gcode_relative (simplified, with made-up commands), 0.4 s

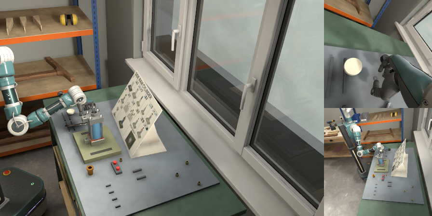R 316 -436 806, 1 0 -100, 97 24 1, 14, tips 18 26 106, 18 68 108, 6 44 74, -10 40 66, -21 39 59. Base. Camera -956 -1428 1920, 77 31 -56, 40 -91 6

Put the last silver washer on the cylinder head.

G91 G1 X1.1 Y-1.2 Z-0.2 A-0.1 B0.1 C16.0 S14.2
